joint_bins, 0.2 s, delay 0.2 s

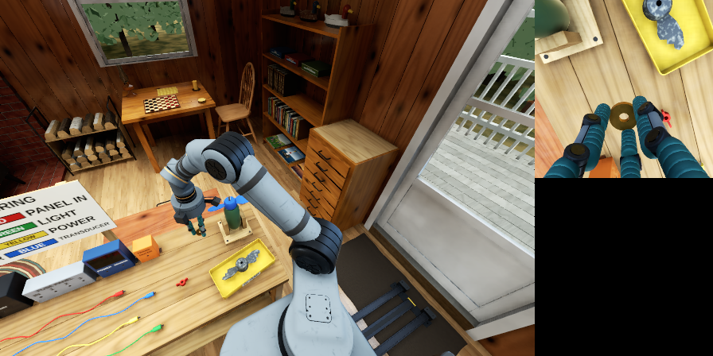R joints 32 -68 44 88 -15 56 -93, 535 170 221, 1 1 -100, -91 -41 -1, 30. Torso joints 865. Camera 14 133 924, 65 -32 -69, -44 -90 0

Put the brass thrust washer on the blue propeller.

131 145 123 120 124 142 116 45 128
